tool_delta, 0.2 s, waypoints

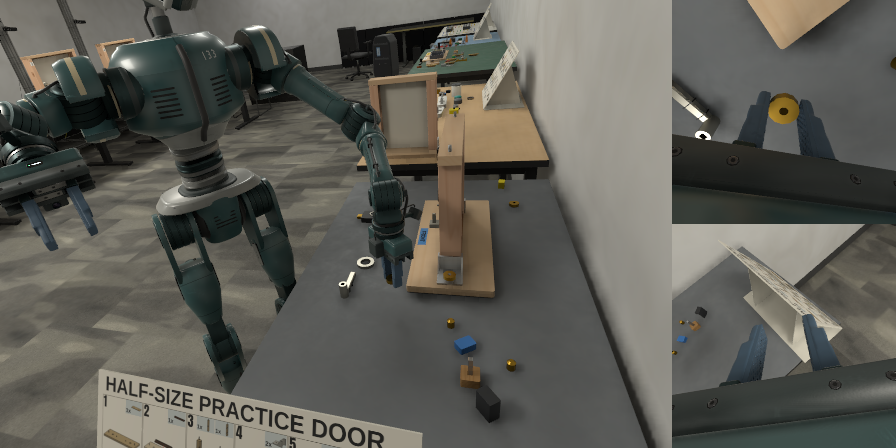R -387 211 460, 51 58 -63, -77 0 -63, 38. L 50 563 747, -1 100 -1, 43 0 -90, 29. Base. Camera 1378, -7 48 88, 99 14 0

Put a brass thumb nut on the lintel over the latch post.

R500500500 L509504477500500499471 B500500500
